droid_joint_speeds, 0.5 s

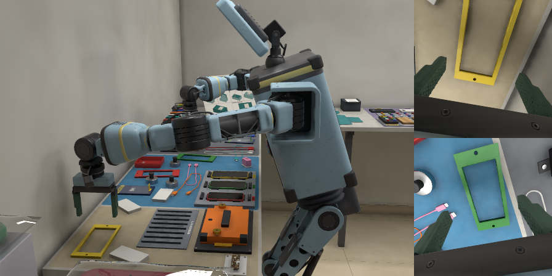R joints 108 65 -96 108 -92 84 -128, 453 -354 958, -1 0 -100, -15 -99 0, 96. L joints 107 42 -101 54 -84 79 -78, 615 424 933, 0 0 -100, 100 2 0, 101. Torso joints 468. Base. Camera 122 1539 1486, 13 -95 -27, -99 -13 -2

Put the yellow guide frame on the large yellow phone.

[0.00, -0.02, 0.00, -0.03, 0.00, 0.00, -0.01, 0.13, -0.01, -0.03, 0.00, -0.06, 0.01, 0.00, -0.03, 0.08, 0.000, -0.006, 0.000, 0.000]
